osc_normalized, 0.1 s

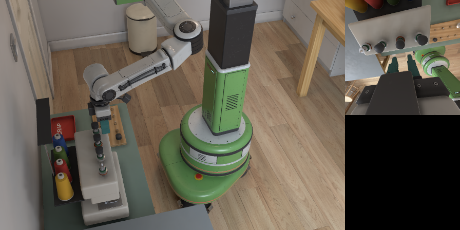R 579 389 1051, 0 0 -100, -8 -100 0, 28. Base. Camera 709 1486 2128, -24 -69 -69, -94 33 0

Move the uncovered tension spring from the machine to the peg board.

[0.046, 0.135, 0.020, 0.000, 0.000, 0.000, 0.41, 0.000, 0.000, 0.000]
